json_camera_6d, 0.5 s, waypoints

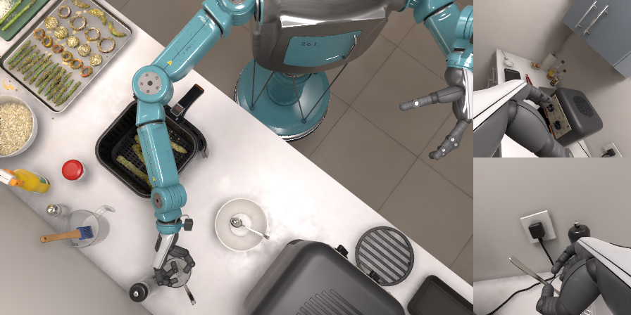R -139 313 1058, 54 75 39, -78 62 -11, 11, tips 17 28 107, 18 66 108, 6 43 74. L 364 -54 797, -81 57 16, -59 -80 -12, 96, tips 15 12 123, 21 -106 124, 4 -106 125. Camera 1221, 0 -18 -98
{"right": {"position": [-0.139, 0.313, 1.058], "rotation": [0.329, 0.243, -0.912, -0.775, 0.621, -0.114], "gripper": 0.011, "thumb": [0.017, 0.028, 0.107], "index": [0.018, 0.066, 0.108], "middle": [0.006, 0.043, 0.074]}, "left": {"position": [0.364, -0.054, 0.797], "rotation": [-0.061, 0.190, -0.980, -0.587, -0.801, -0.118], "gripper": 0.096, "thumb": [0.015, 0.012, 0.123], "index": [0.021, -0.106, 0.124], "middle": [0.004, -0.106, 0.125]}}

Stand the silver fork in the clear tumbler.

{"right": {"position": [-0.130, 0.238, 1.004], "rotation": [0.329, 0.243, -0.912, -0.774, 0.623, -0.113], "gripper": 0.011, "thumb": [0.017, 0.028, 0.106], "index": [0.018, 0.066, 0.108], "middle": [0.006, 0.043, 0.074]}, "left": {"position": [0.364, -0.054, 0.797], "rotation": [-0.061, 0.190, -0.980, -0.588, -0.800, -0.118], "gripper": 0.096, "thumb": [0.015, 0.012, 0.123], "index": [0.021, -0.106, 0.124], "middle": [0.004, -0.106, 0.125]}}
